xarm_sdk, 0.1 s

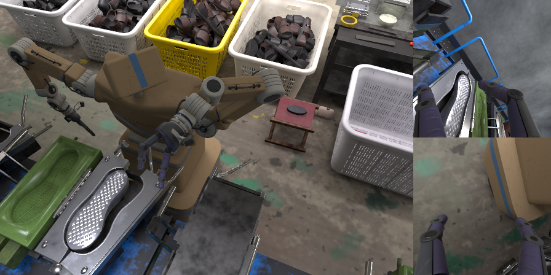R 81 -437 361, -12 30 -95, 35 91 24, 126, tips 0 -74 146, 0 74 147. L 477 244 983, 96 -26 -13, 2 -40 91, 84, tips 0 1 140, 0 -100 131. Camera 816 571 1694, -56 -23 -80, -39 92 0
right.set_servo_cartesian([81.3, -437.3, 361.1, 165.8, -12.4, 162.0])
right.set_gripper_position(850)
right.move_thumb(0.0, -74.4, 146.1)
right.move_index(0.0, 73.7, 146.7)
left.set_servo_cartesian([477.3, 243.9, 983.5, 98.1, -22.5, 71.7])
left.set_gripper_position(568)
left.move_thumb(0.0, 0.7, 139.6)
left.move_index(0.0, -100.2, 131.3)

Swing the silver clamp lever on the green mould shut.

right.set_servo_cartesian([81.3, -437.0, 361.5, 165.9, -12.3, 162.0])
left.set_servo_cartesian([495.5, 244.9, 950.5, 96.2, -19.5, 73.9])
left.set_gripper_position(569)
left.move_thumb(0.0, 0.3, 139.6)
left.move_index(0.0, -103.1, 127.7)
